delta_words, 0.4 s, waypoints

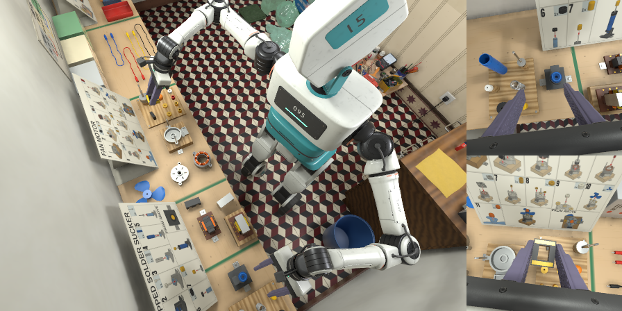R -301 889 665, -42 89 -17, -39 0 92, 42. L 156 917 -33, -38 90 -20, -47 0 88, 76. Camera 1887, 5 91 41, 100 -6 0

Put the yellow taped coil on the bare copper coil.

R right 70 near 138 ccw 1 close 11 L right 0 tipaway 0
